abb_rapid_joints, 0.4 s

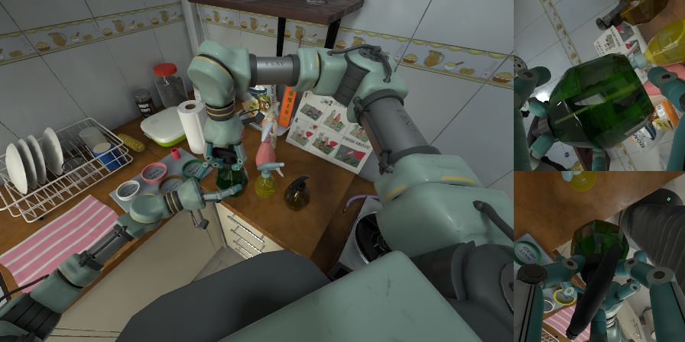R joints 97 28 -88 106 -121 115 69, 469 -101 288, 0 0 -100, -87 48 -1, 31, tips 0 -26 147, 17 14 146, -20 9 146. L joints 42 28 -65 96 -53 32 86, 469 -94 209, 9 -100 0, 0 0 -100, 120, tips 0 68 147, 59 -34 146, -59 -34 147. Torso joints 500. Base. Head -22 49. Camera 100 -30 673, 61 -25 -75, -38 -92 0
T_ROB_R: MoveAbsJ [96.9,28.4,-87.9,105.7,-121.2,114.7,68.6], vmax, fine, tool0;
T_ROB_R: g_MoveTo 30.9;
T_ROB_R: Set_thumb [0.0,-26.5,147.0];
T_ROB_R: Set_index [17.2,13.8,145.6];
T_ROB_R: Set_middle [-19.6,9.5,145.6];
T_ROB_L: MoveAbsJ [41.6,27.8,-64.7,95.6,-53.3,31.8,85.8], vmax, fine, tool0;
T_ROB_L: g_MoveTo 120.2;
T_ROB_L: Set_thumb [0.0,68.0,146.6];
T_ROB_L: Set_index [59.3,-33.9,146.4];
T_ROB_L: Set_middle [-58.6,-34.1,146.5];
Set_torso [500.2];
Set_base [0.0,0.0,0.0];
Set_head [-22.4,48.7];

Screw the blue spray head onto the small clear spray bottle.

T_ROB_R: MoveAbsJ [97.0,28.4,-87.9,105.7,-121.1,114.8,68.6], vmax, fine, tool0;
T_ROB_R: g_MoveTo 16.2;
T_ROB_R: Set_thumb [1.0,-6.1,137.9];
T_ROB_R: Set_index [4.5,-2.4,136.6];
T_ROB_R: Set_middle [-0.4,-4.0,133.8];
T_ROB_L: MoveAbsJ [41.3,29.0,-64.1,96.1,-52.9,32.7,85.2], vmax, fine, tool0;
T_ROB_L: g_MoveTo 120.5;
T_ROB_L: Set_thumb [0.0,68.0,146.7];
T_ROB_L: Set_index [59.1,-33.9,146.4];
T_ROB_L: Set_middle [-58.4,-34.2,147.2];
Set_base [0.1,0.0,0.0];
